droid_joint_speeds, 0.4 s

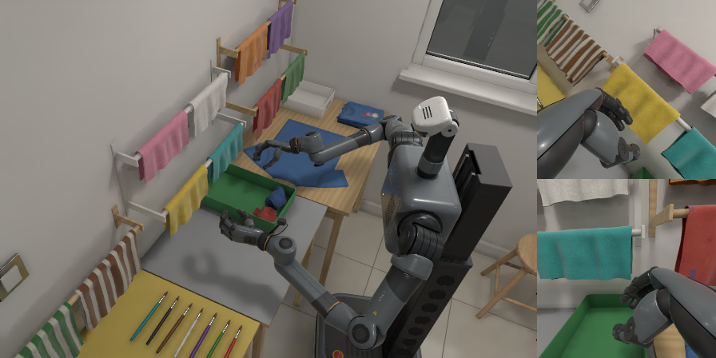R joints -9 68 -16 123 0 -34 114, 573 -298 176, 54 46 -70, 80 -55 26, 35, tips 17 21 123, 26 73 125, 6 73 125, -15 73 121. L joints 17 37 -40 101 -51 -22 172, 629 39 222, 52 -85 -9, -85 -51 -11, 33, tips 17 -22 124, 26 -71 125, 6 -71 125, -15 -71 121. Torso joints 617. Base. Camera 465 1039 1346, 4 -73 -68, -99 -12 7

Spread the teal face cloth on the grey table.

[-0.01, -0.04, -0.02, -0.01, -0.70, -0.37, 0.53, 0.63, 0.000, 0.000, 0.000, 0.000, 0.000, 0.000, 0.000, 0.000, 0.000, 0.000, 0.000, 0.000, 0.00, 0.00, 0.00, 0.00, 0.00, 0.00, 0.00, 0.66, 0.000, 0.000, 0.000, 0.000, 0.000, 0.000, 0.000, 0.000, 0.000, 0.000, 0.000, 0.000, 0.001, 0.000, 0.000, 0.000]
